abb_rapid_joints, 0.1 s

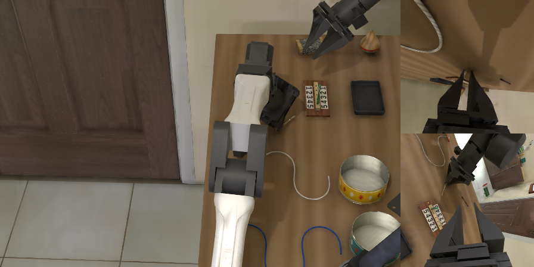R joints -26 26 83 78 36 16, 415 -314 160, 29 76 -58, 58 34 74, 28. L joints 51 61 42 44 68 -31, 403 -196 13, 2 -63 -78, 100 3 0, 14. Camera -313 611 1098, 54 -44 -72, -66 -75 -4
T_ROB_R: MoveAbsJ [-26.4,26.0,83.3,77.8,35.9,15.9], vmax, fine, tool0;
T_ROB_R: g_MoveTo 28.3;
T_ROB_L: MoveAbsJ [51.1,60.9,42.4,43.7,67.5,-30.6], vmax, fine, tool0;
T_ROB_L: g_MoveTo 13.5;

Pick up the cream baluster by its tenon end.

T_ROB_L: MoveAbsJ [51.1,60.9,42.4,43.9,67.5,-30.7], vmax, fine, tool0;
T_ROB_L: g_MoveTo 0.0;
